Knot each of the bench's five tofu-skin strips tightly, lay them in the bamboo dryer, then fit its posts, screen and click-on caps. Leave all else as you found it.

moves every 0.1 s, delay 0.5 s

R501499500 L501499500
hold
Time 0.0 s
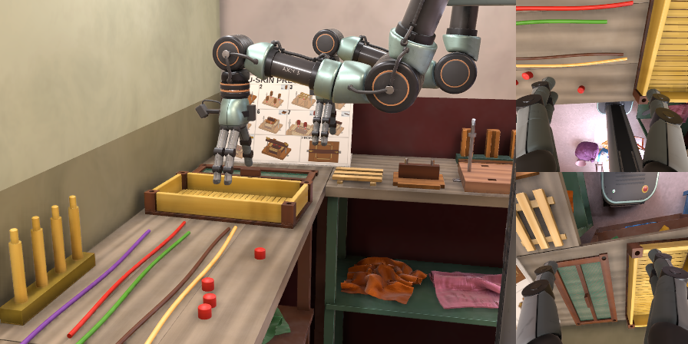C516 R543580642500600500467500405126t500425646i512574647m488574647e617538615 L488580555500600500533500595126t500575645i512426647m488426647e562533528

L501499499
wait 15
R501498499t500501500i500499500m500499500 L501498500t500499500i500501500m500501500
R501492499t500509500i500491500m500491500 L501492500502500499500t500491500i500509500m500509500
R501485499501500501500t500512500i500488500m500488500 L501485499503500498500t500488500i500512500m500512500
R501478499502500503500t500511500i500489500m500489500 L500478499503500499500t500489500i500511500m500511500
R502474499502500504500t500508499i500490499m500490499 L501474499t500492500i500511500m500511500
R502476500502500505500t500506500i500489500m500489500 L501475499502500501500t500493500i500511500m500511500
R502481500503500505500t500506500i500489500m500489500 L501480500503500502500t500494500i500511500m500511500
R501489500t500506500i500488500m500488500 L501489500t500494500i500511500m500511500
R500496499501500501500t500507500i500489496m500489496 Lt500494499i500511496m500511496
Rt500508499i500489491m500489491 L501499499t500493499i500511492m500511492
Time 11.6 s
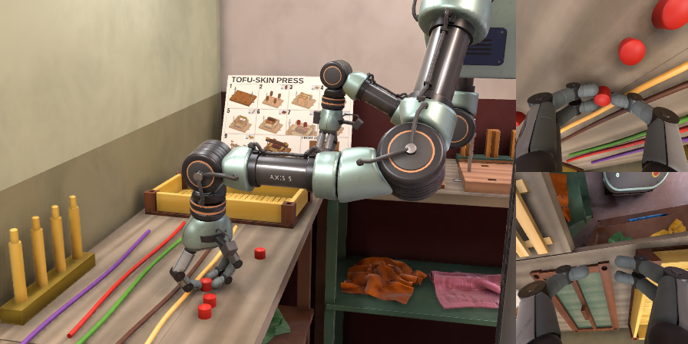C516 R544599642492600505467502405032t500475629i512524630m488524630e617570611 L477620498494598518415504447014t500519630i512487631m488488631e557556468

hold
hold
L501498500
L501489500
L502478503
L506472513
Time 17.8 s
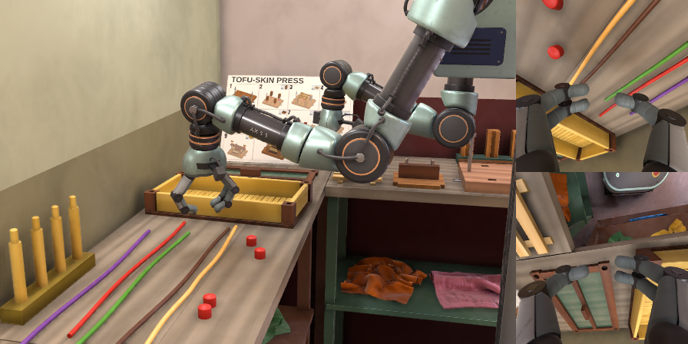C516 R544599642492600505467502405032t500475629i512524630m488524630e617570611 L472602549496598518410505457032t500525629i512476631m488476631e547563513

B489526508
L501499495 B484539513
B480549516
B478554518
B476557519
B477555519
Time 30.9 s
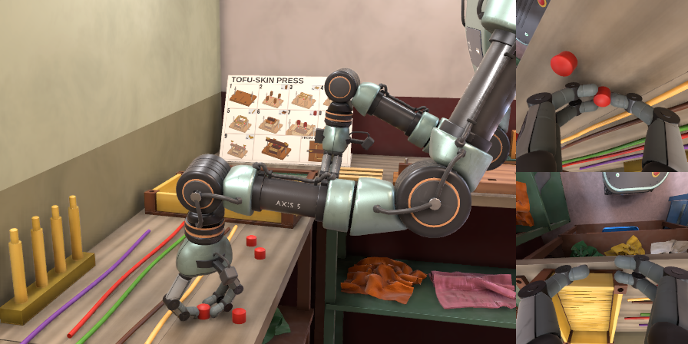C516 R540599582492600504478502402032t500475629i512524630m488524630e616570560 L478620473495598517415505447013t500518629i512487632m488488630e559563448

L511487477500466500500
L511501474500464500500t500492496i500509495m500506497
L509513478500463500500t500491496i500510495
L505520488500464500500t500490495i500511494m500507496
L503521496500465500500t500492496i500509495m500506497
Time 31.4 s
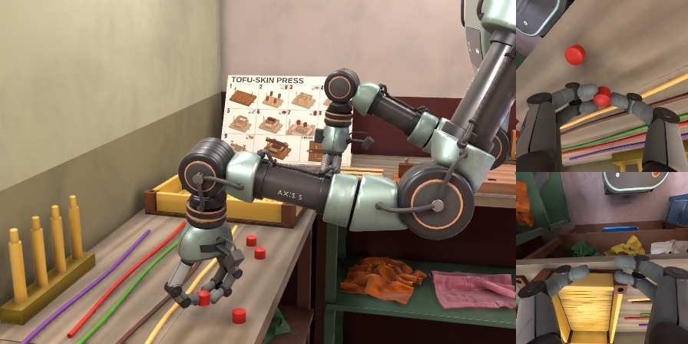C516 R540599582492600504478502402032t500475629i512524630m488524630e616570560 L478612472492598516426505433013t500518629i512487632m488488630e561564447

L502517501500477500500t500493497m500505498
L501511501500490500500i500508496
L501506500
hold
Li500509495m500505497
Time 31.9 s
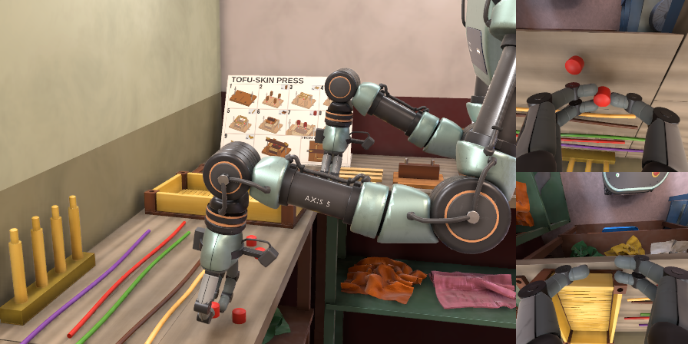C516 R540599582492600504478502402032t500475629i512524630m488524630e616570560 L482614461484598508481505402013t500518629i512487632m488488630e569566440

Lt500491496i500510495m500506497
R499499500500502500500t500496500i500505500m500505500 Lt500493497i500508496m500505497
R492499498498514500500t500490504i500513507m500513507 Lt500498499i500503499m500502499
R482500495496526500500t500487509i500512509m500512509 Lt500501500i500499500m500499500
R471500493494532500500t500488510i500511509m500511509 Lt500502500i500498500m500498500
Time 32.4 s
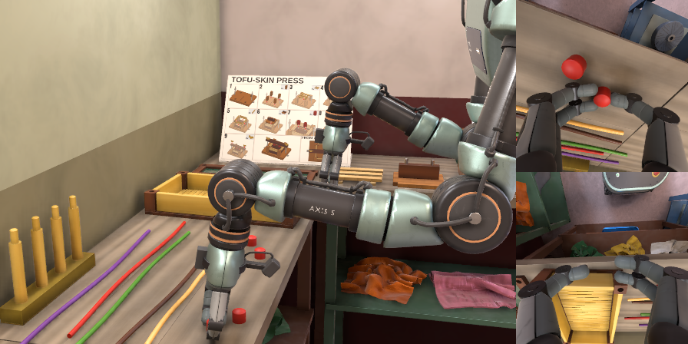C516 R540599582492600504478502402032t500475629i512524630m488524630e616570560 L482620461483598504504505400013t500518629i512487632m488488631e570567442

R462500491493534499500i500506505m500506505 L500499500t500503500i500496500m500496500
R457500490492534497500 L500493500t500504500i500495500m500495500
R455500489492534496500 L501485500t500508500i500489499m500489500
R455500489492533495500 L501478500t500505500i500492499m500491500
R455500489494534494500 L501475501500501500500t500502500
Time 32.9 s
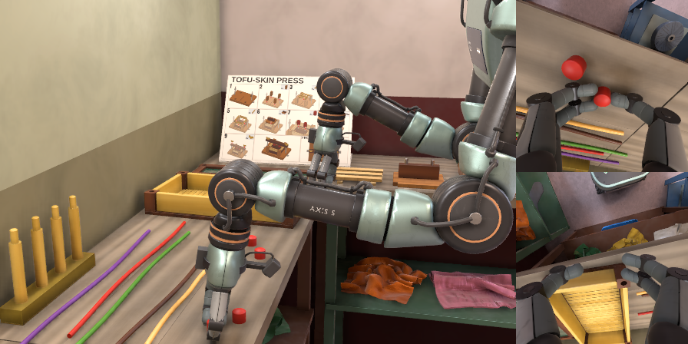C516 R535599581493600502454498411055t500464636i512536638m488536638e612570560 L483620461483598504503505400015t500519629i512486632m488488631e570567442

R454499489499534494500 L498480510498510499500i500499500
R456500488503533495500 L495489521495520497500
R457500488505533497500 L493492532494531496500
R460500489506532499500 L491490539494538496500t500503500i500497500m500497500
R468499492505525501500 L490489543494542496500t500510503i500488505m500488505
